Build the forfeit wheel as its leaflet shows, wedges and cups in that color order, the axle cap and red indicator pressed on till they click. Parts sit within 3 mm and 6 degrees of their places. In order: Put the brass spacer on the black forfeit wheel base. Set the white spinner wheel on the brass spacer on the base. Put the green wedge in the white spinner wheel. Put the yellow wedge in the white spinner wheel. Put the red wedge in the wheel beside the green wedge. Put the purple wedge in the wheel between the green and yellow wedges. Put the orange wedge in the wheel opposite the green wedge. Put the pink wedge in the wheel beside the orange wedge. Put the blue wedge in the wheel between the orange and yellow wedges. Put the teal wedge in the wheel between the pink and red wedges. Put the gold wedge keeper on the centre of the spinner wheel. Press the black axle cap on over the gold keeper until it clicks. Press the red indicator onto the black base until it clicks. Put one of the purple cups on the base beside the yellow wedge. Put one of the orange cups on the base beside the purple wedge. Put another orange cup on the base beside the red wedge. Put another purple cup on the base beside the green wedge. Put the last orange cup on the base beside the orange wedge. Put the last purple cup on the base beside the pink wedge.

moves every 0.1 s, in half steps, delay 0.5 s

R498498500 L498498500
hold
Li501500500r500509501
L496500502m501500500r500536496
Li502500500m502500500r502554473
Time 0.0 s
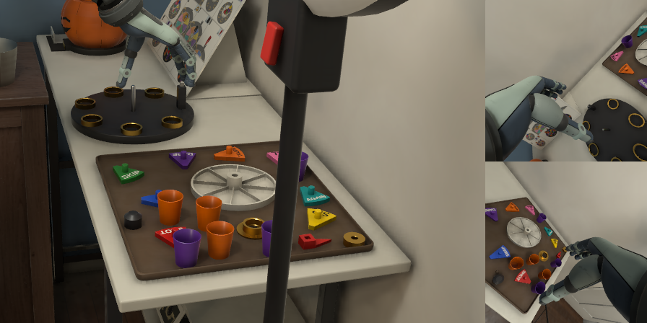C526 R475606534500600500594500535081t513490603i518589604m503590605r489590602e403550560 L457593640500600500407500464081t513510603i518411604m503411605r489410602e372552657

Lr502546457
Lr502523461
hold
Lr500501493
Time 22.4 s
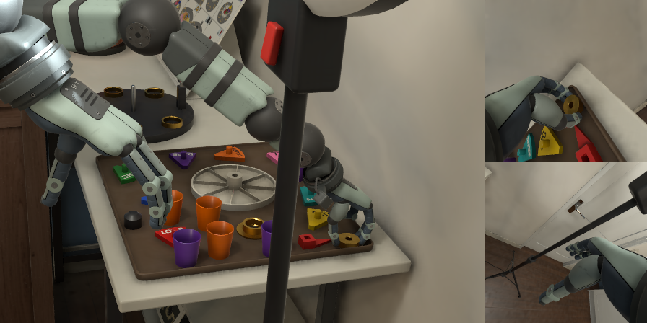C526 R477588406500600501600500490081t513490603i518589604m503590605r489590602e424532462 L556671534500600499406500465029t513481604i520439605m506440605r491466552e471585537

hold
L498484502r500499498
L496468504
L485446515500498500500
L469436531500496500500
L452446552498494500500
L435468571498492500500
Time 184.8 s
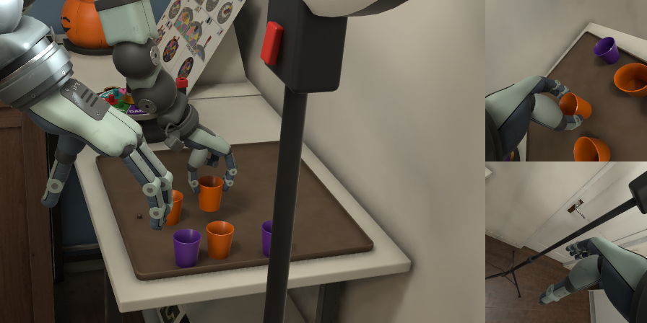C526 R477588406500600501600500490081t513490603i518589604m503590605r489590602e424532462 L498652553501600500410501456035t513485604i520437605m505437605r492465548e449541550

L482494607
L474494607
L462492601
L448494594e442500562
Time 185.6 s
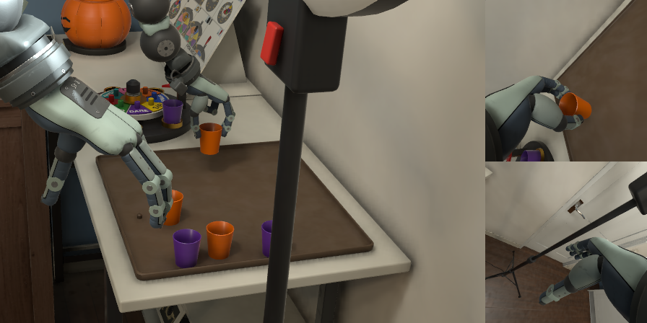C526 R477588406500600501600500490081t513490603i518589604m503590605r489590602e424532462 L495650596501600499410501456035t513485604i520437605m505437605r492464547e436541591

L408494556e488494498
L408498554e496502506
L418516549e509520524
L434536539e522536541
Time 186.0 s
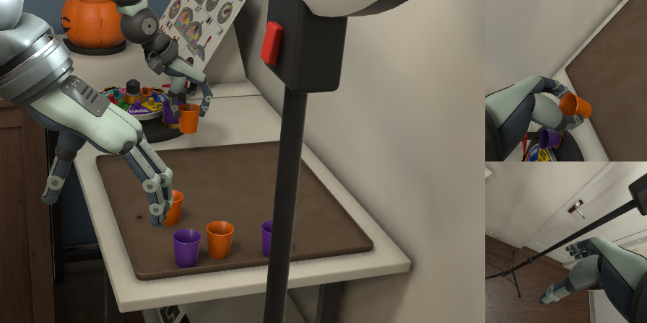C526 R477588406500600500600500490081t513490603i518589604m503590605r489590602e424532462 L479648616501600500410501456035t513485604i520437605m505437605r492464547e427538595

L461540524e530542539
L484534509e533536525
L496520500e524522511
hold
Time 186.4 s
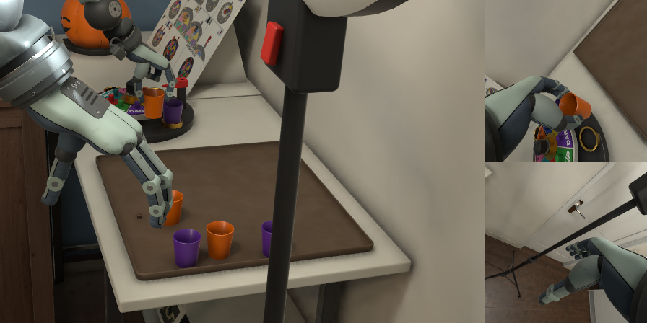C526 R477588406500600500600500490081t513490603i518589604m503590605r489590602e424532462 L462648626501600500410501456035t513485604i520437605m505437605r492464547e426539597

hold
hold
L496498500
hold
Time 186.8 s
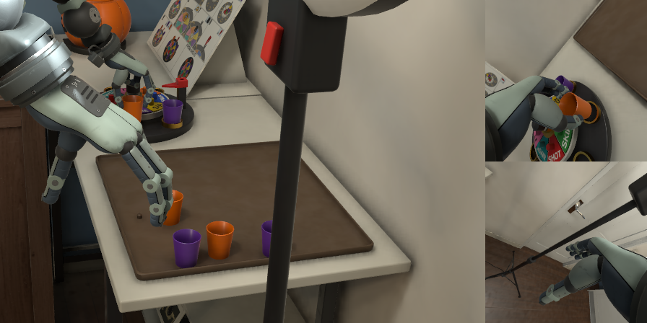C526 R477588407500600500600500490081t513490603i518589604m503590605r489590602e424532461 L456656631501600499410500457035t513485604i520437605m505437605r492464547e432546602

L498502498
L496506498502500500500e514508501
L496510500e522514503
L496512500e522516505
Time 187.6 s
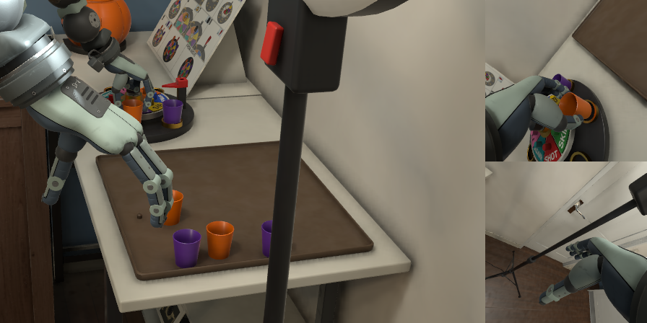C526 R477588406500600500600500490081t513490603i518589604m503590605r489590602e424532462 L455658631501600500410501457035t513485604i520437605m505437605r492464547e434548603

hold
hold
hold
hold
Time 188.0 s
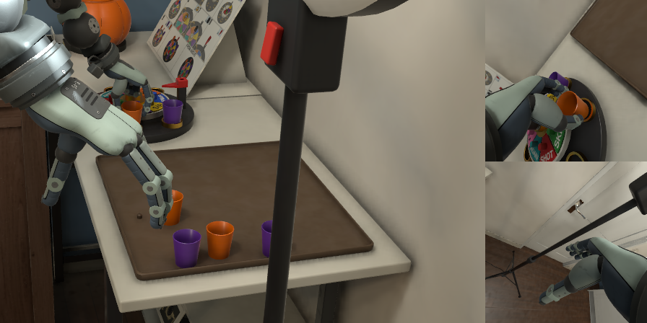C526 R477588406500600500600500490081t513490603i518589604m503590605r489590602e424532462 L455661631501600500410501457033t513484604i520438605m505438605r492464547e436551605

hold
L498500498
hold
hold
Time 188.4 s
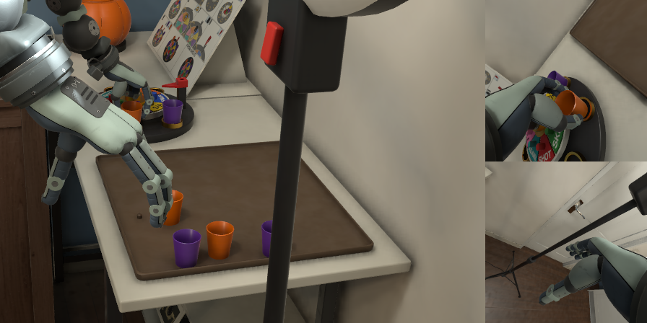C526 R477588406500600500600500490081t513490603i518589604m503590605r489590602e424532462 L455661630501600500410501457033t513483604i520438605m505438605r492464547e436551605

hold
L498494496
L498490494
L498488492
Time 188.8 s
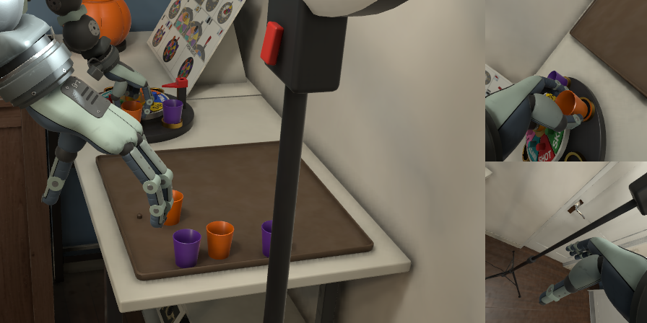C526 R477588406500600500600500490081t513490603i518589604m503590605r489590602e424532462 L455661630501600500410501457033t513483604i520438605m505438605r492464547e436551605

L498488492
hold
hold
hold
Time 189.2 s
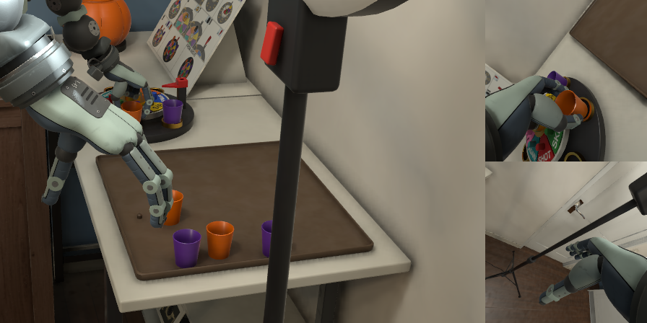C526 R477588406500600500600500490081t513490603i518589604m503590605r489590602e424532462 L455660630501600500410501457033t513483604i520438605m505438605r492464547e436550604

L500502502498500500500
L500508502
L500512500
L498514500
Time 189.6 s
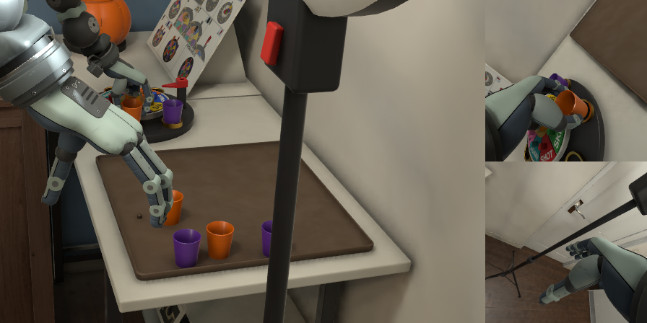C526 R477588406500600500600500490081t513490603i518589604m503590605r489590602e424532462 L455659629501600500410501457033t513483604i520438605m505438605r492464547e436549603

L498514500
L498512498
L498508498
hold
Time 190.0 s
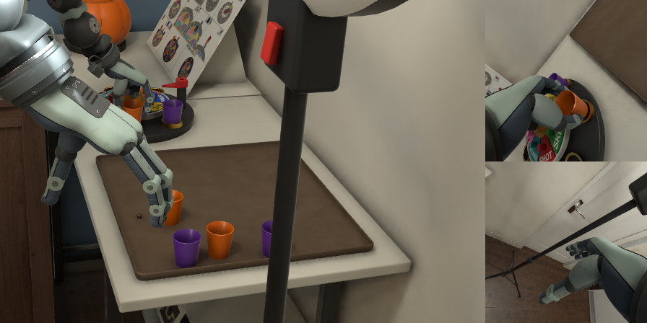C526 R477588406500600500600500490081t513490603i518589604m503590605r489590602e424532462 L456661629501600499410500457033t513483604i520438605m505438605r492464547e436550604

hold
hold
Lt500496500i500502500m500502500
Lt501500500i500499500m500500501
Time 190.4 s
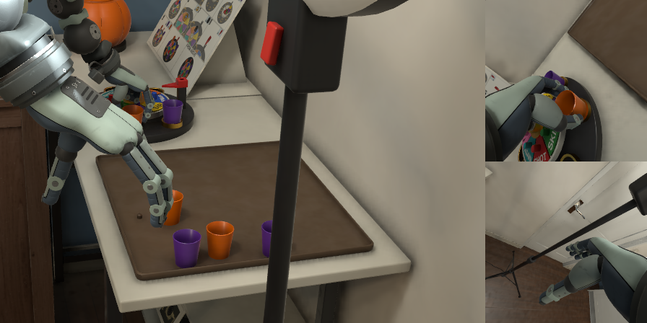C526 R477588406500600500600500490081t513490603i518589604m503590605r489590602e424532462 L456663630501600499410500457033t513484604i520438605m505438605r492464547e436552606

Lt500501500m500499500
Li500499500
Lt500501500i500499500m500499499
Lt500501500i500498500m500498500
Lt500505500i500495500m500494500
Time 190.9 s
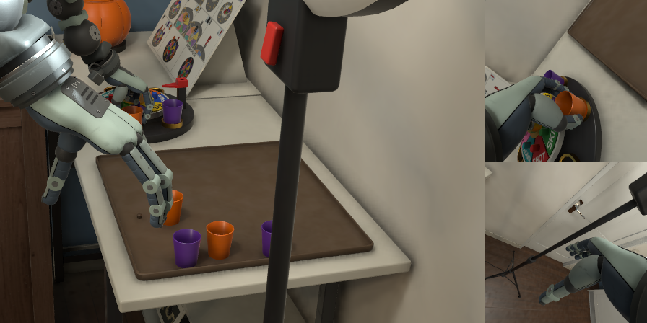C526 R477588406500600500600500490081t513490603i518589604m503590605r489590602e424532462 L456663630501600499410500457034t512484604i520438605m505438605r492464547e436552606

Lt500506500i500494500m500494500r500501504
Li500495500r500502505
Li500497500r500502506
Lr500501505
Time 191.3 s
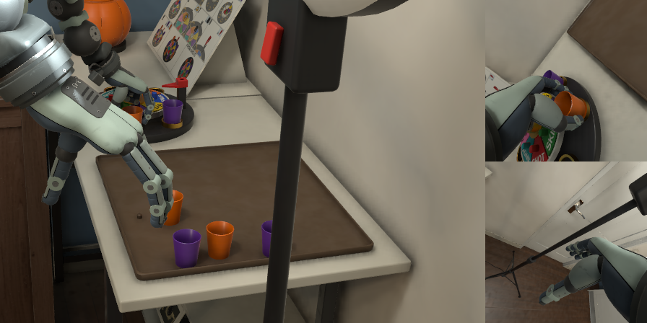C526 R477588406500600500600500490081t513490603i518589604m503590605r489590602e424532462 L456664630501600499410500457038t512486604i520436605m505435605r492464547e436553606

hold
L498490498
L498478498
L498458500
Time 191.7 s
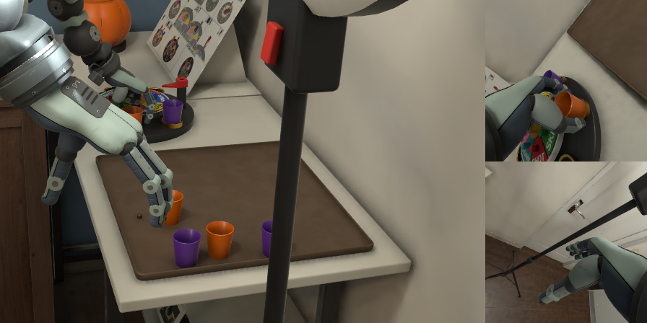C526 R477588406500600500600500490081t513490603i518589604m503590605r489590602e424532462 L456664630501600499410500457048t512491604i520431605m505430605r492466552e436553606

L498434504500502498500
L499424520500510498500t500496500i500504500m501503500e494460456
L500432546500520500500t500492500i500507500m501507500e501484478
L499454564500530500500t500489500i500510500m500510500e493506514
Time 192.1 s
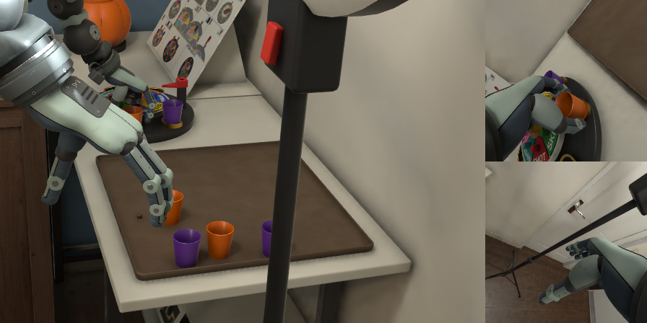C526 R477588406500600500600500490081t513490603i518589604m503590605r489590602e424532462 L456662630501600499410500457049t512492604i520430605m505430605r492466555e436551605

L501480574500534500500t500488500i500511500m500511500e478522545
L501496578500536500500t500498500i500501500m500501500
L501500580500536500500t501494499i499503499m500502499r500500499
L501502578502534500500t500501500i500502500m500501500r500500501e484558561
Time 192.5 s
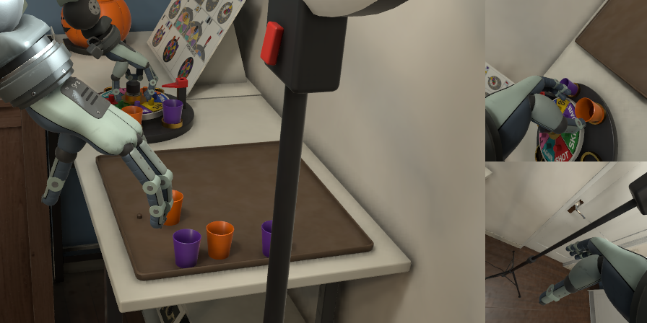C526 R477588406500600501600500490081t513490603i518589604m503590605r489590602e424532462 L456646636501600500406501466040t513487604i520435605m506434605r492466555e435544597

L501502574502534498500t500497500i500504500m500504500e482566561
L501514568502532500500r500500501
L500536558500528500500i499500500m500500501
L498546540500518498500t500494499i499502500m500502500r500500498
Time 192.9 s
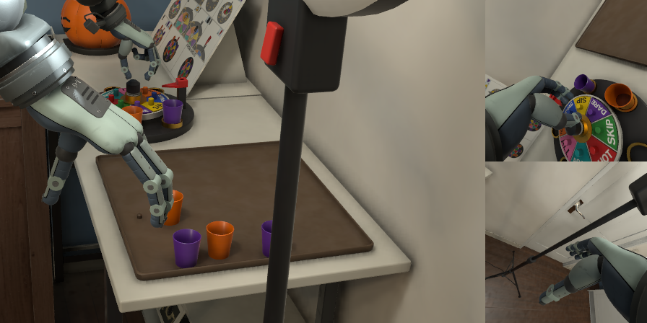C526 R477588407500600500600500491081t513490603i518589604m503590605r489590602e424532462 L457645651500600499401500489028t513480604i520440605m505439605r492466555e429550609

L499538518502508498500t500499500i500501500r500499500
L500522504t500498500r500500499
Lt500502501r500500501
hold
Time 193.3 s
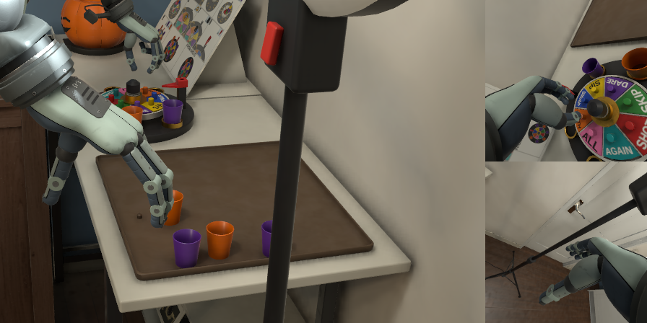C526 R477588406500600500600500490081t513490603i518589604m503590605r489590602e424532461 L457651667500600499401500514022t513478604i520443605m505442605r492466556e424565622

hold
hold
hold
L498506498
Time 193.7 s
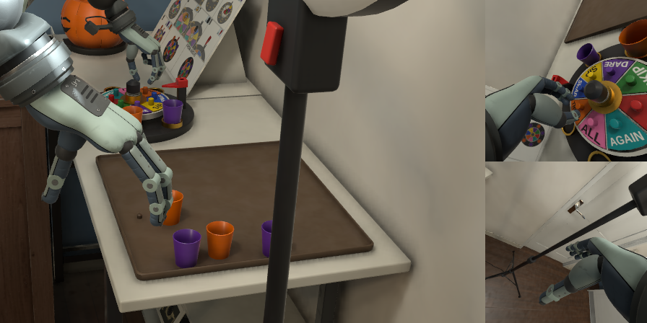C526 R477588406500600500600500490081t513490603i518589604m503590605r489590602e424532461 L457655668500600500401500516019t513476604i520445605m505444605r492466555e422571625

L500512496500502500500
L500518496
L500518498t500497500i500501500m500501500
L500516498t500494500i500504500m500504500
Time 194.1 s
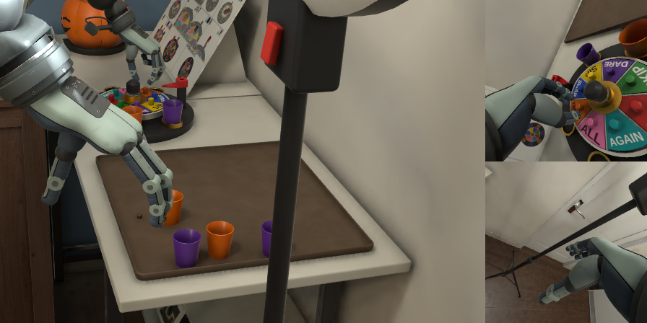C526 R477588407500600500600500490081t513490603i518589604m503590605r489590602e424532461 L457655668500600500401500515020t513477605i520445605m505444605r492466555e422571625

L500514496
Lt500494499i500504500m500504500
L498502498t500496500i500505500m500504500
Lm500504500
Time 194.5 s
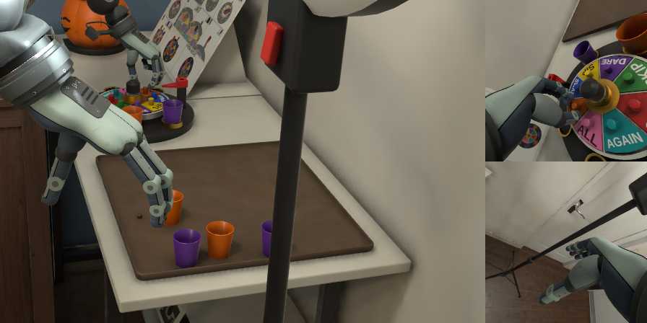C526 R477588406500600500600500490081t513490603i518589604m503590605r489590602e424532461 L458659668500600500401500516020t513477605i520445605m505444605r492466556e422574626

Lt500498500i500501500m500501500
Lt501492497i499503499m500502499r500500498
Lt501486494i499505497m500505497
Lt501486494i499506497r500500497
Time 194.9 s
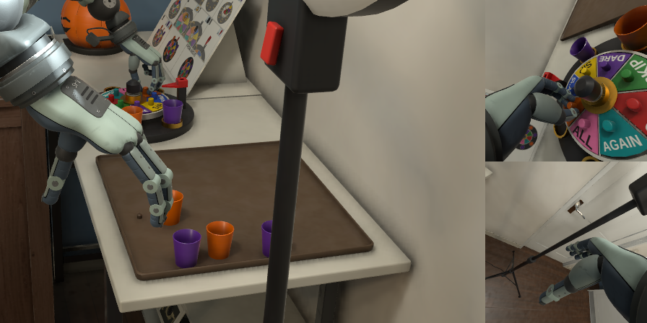C526 R477588406500600500600500490081t513490603i518589604m503590605r489590602e424532461 L458661668500600500401500516008t513470605i520450605m505450605r492466556e422575626

Lt501486495i499508497m499507497
Lr500500498
Lr500500498
Lr500500498
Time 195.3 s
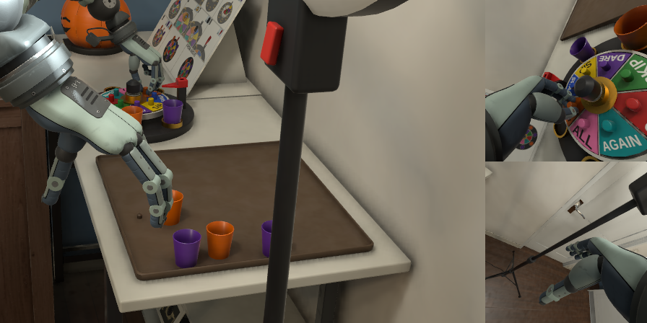C526 R477588406500600500600500490081t513490603i518589604m503590605r489590602e424532461 L458661668500600500401500516005t513468604i520451605m505450605r492466554e422575626

hold
L498498498500498500500r500500498
hold
hold
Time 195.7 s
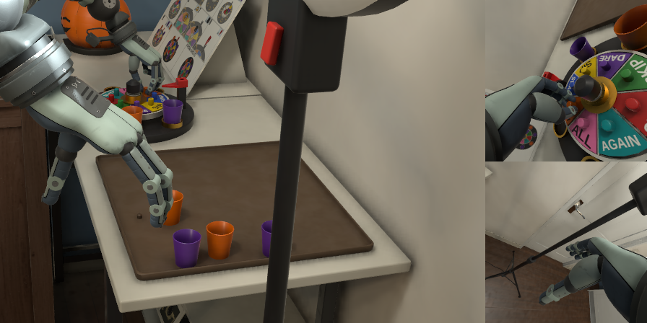C526 R477588406500600500600500490081t513490603i518589604m503590605r489590602e424532461 L458661668500600500401500516003t513467604i521451605m505452604r492466552e422575626

Lt501491496i498506498m500504498r500500499
Lt500497499i499502499m500501499
Lt500501500i500499500m500499500r500500501
Lr500500501
Lt500501500i500499500m500499500
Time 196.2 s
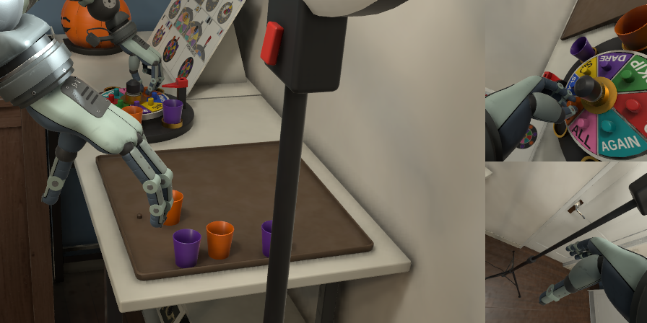C526 R477588406500600500600500490081t513490603i518589604m503590605r489590602e424532461 L458661668500600500401500515004t513468604i520451605m504452604r492466549e422575626

Lt500501500i500499500m500499500
Lt500503500i500497500m500497500
Lt500504500i500496500m500496500
hold
Lt500503500m500499500
L498496500t500501500m500501500
L498484498t500499500
L498468496t500501500i500501500r500500502
L505446484500504500500m500499500r500500503
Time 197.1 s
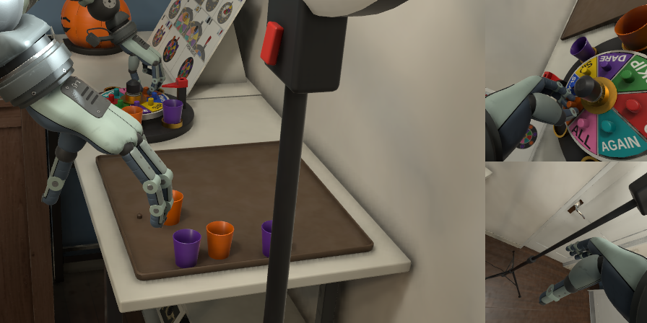C526 R477588406500600500600500490081t513490603i518589604m503590605r489590602e424532461 L458661668500600500401500515013t513472604i521446605m504447604r492466550e422575626

L511432464500508500500t500504500i499499500m501497500r500500504
L521444437500512500500t500507501i499495501m501493501r500500504
L527468413500516500500t500510501i499491501m501490501
L532486401500518500500t500512500i500489500m500489500
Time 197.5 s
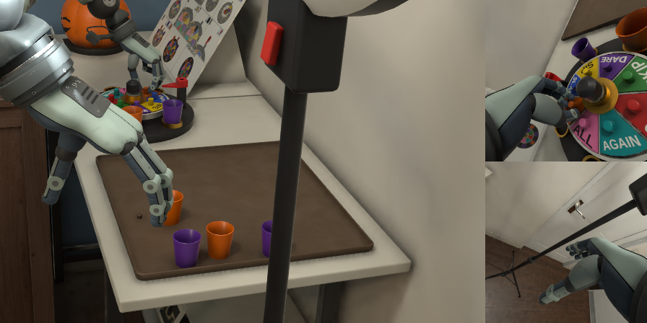C526 R477588407500600500600500490081t513490603i518589604m503590605r489590602e424532461 L458657667500600500401500516014t512473604i521446605m504448604r492466551e423573625

L534494397500520500500t500512500i500488500m500488500
L534498399498520500500t500511500i500489500m500490500
L534498399498520500500i500493500
L534496399500520500500
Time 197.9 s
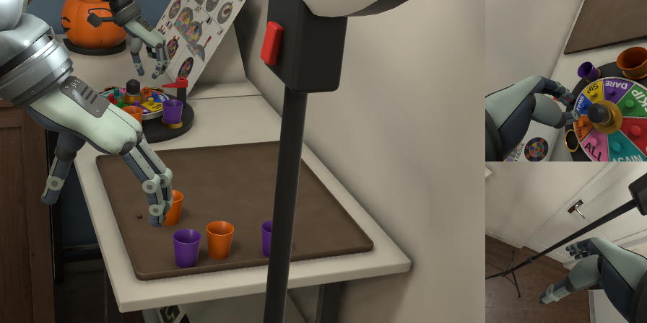C526 R477588406500600500600500490081t513490603i518589604m503590605r489590602e424532461 L462648656500600500403500523025t512479605i520442606m505442605r492466555e430561617

L534496397500520498500
L532498397500520500500m500499500
L530498397500520500500
L528498397500520500500
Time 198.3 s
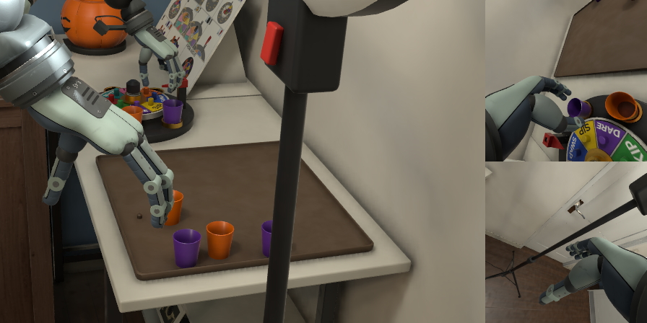C526 R477588406500600500600500490081t513490603i518589604m503590605r489590602e424532462 L470647634500600500407500537050t512492605i520429606m505429605r492466555e440555605

L528498397498520500500
L524498395498520500500
L520498393500520500500
L514496392500520500500
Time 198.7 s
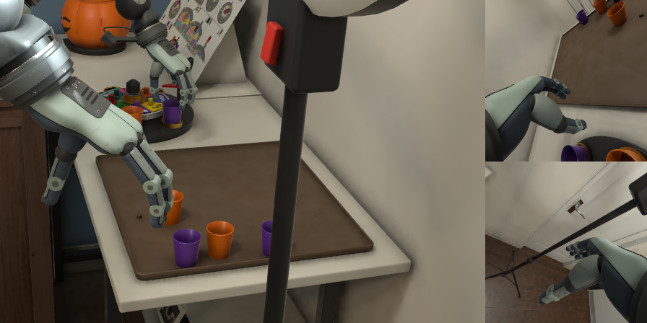C526 R477588406500600500600500490081t513490603i518589604m503590605r489590602e424532462 L477647613500600501414500551053t512493605i520428606m505428605r492466555e448550592

L510496392500520500500
L504498394500520498500
L496498394498520498500
L490498392498518500500e501498420
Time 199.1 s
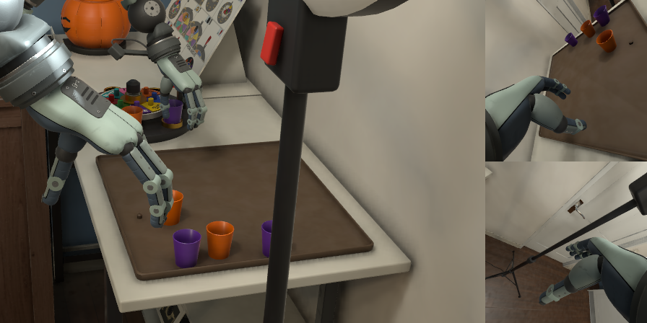C526 R477588406500600500600500490081t513490603i518589604m503590605r489590602e424532462 L483647590500600500422500563053t512494605i520428606m505428605r492466555e453548577

L486502395500518500500
L488522409500516500500
L491540430498512500500
L494544462
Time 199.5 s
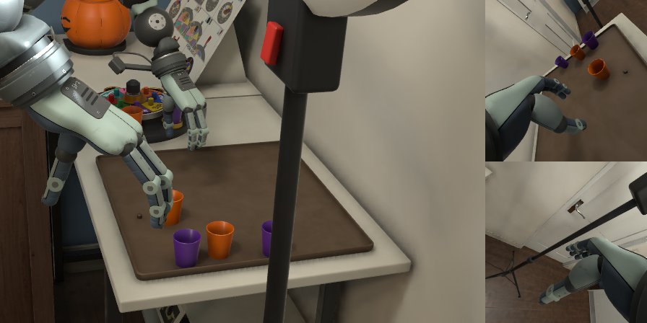C526 R477588406500600500600500490081t513490603i518589604m503590605r489590602e424532462 L484647568500600500432500574053t512494605i520428606m505428605r492466555e454545562

L496536488
L498520500
hold
hold
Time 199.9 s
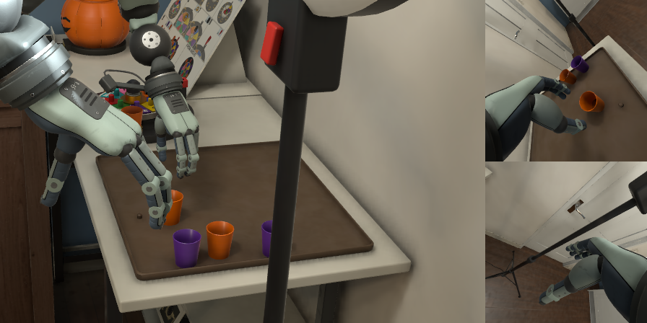C526 R477588406500600501600500490081t513490603i518589604m503590605r489590602e424532462 L481652548500600500441500581053t512494605i520428606m505428605r492466555e456548548

hold
L498506502
L500516502502500500500
L500522502
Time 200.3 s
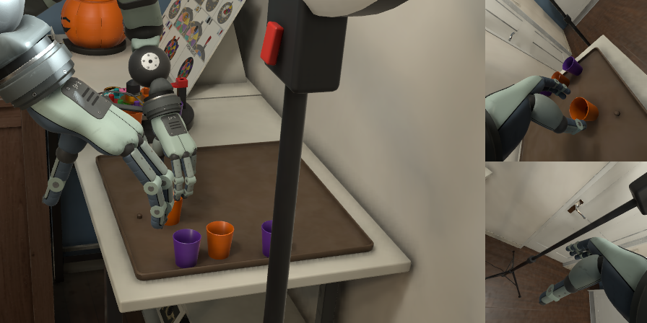C526 R477588406500600500600500490081t513490603i518589604m503590605r489590602e424532462 L481657546500600500442500581053t512494605i520428606m505428605r492466555e459552548

L498522500t500499500i500501500m500502500
L496522500t500496500i500504500m500505500
L498518500
L498510502t500496500i500505500m500505500
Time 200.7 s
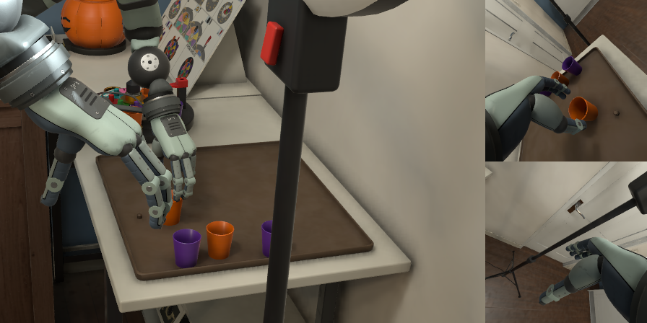C526 R477588406500600500600500490081t513490603i518589604m503590605r489590602e424532462 L481659547500600501442499581053t512494605i520428606m505428605r492466555e460553548

Lt500496500i500505500m500505500
Lt500496500i500505500m500505500
Lt500496500i500505500m500505500
Lt500496500i500505500m500505500
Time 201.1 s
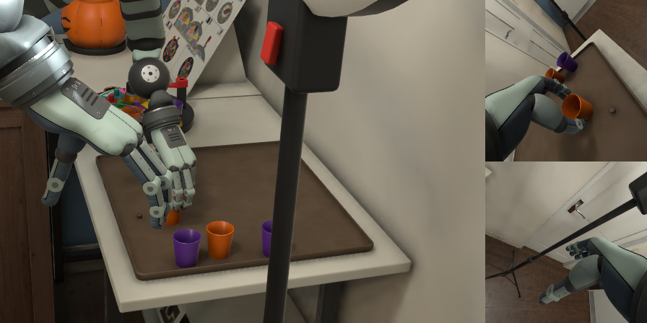C526 R477588406500600500600500490081t513490603i518589604m503590605r489590602e424532462 L481663546500600501442499581046t512491605i520431606m505432605r492466555e463556549

Lt500501500i500506500m500501500
Lt500496499i500502499m500501499
Lt501491499i499503499m500502499r500500498
Lt501488498m500503499
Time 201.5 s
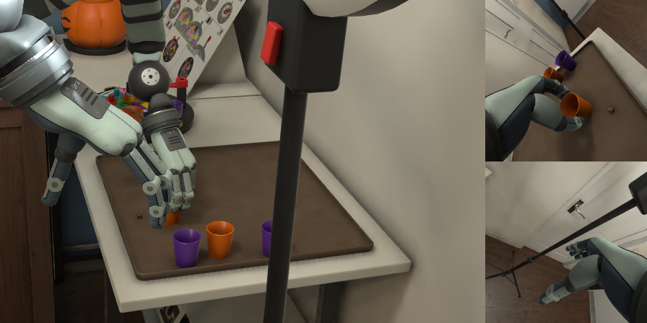C526 R477588406500600500600500490081t513490603i518589604m503590605r489590602e424532462 L481664547500600501442499581039t512488605i520436606m505437605r492466555e463557550

Lt501492499r500500497
L498498500m500504499
L498486500i500505499r500500498
L500472502t500492499r500500498e484482487
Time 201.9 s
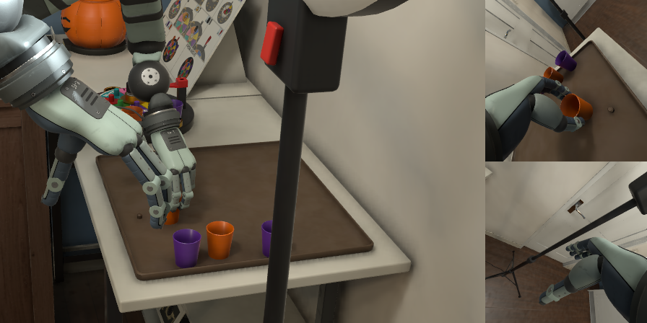C526 R477588406500600500600500490081t513490603i518589604m503590605r489590602e424532462 L481664547500600501442499581037t512487605i520438605m505438605r492466555e463557550

L501450516500496500500r500500498e474466493
L507438534500490500500r500500498e468458507
L515450565500482500500r500500498e477468531
L522472589500474500500t501491499m500504499r500499498e492486552
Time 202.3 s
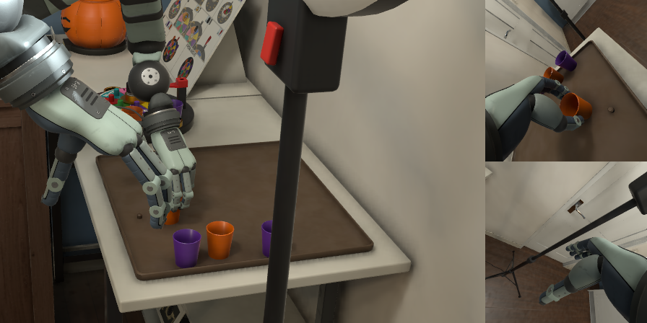C526 R477588406500600500600500490081t513490603i518589604m503590605r489590602e424532462 L481662547500600501442499581036t513486604i520438605m505438605r492466552e462556549

L526484603500470500500e502496562
L526488605500470500500r500499499e502500562
L514490605500468500500m500505499r500499499e498502562
L502488602500466498500e492500560
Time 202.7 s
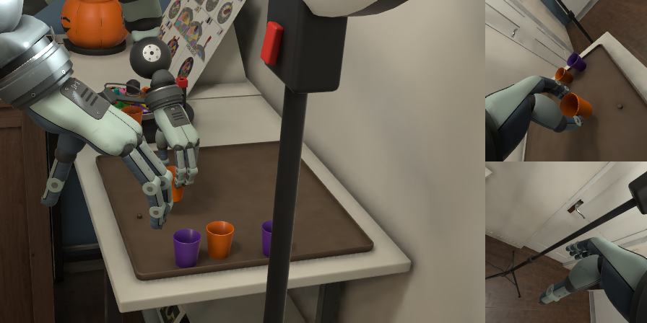C526 R477588406500600501600500490081t513490603i518589604m503590605r489590602e424532462 L483652554500600501436499577036t512486604i520438605m505438605r492466550e457548551

L488488600500464498500t501490499
L476488595500464500500r500499499
L462490591500464500500
L454492588502466500500i499505500
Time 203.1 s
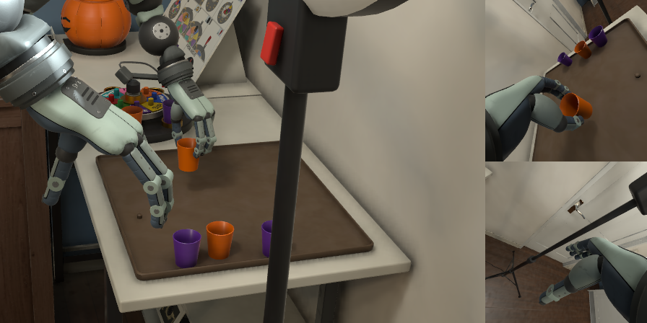C526 R477588406500600500600500490081t513490603i518589604m503590605r489590602e424532462 L489649576500600500420500560036t512486604i520438605m505438605r492465548e456548565

L445492584502466500500
L439492582500464500500
L431492577500464500500
L429494573500466500500
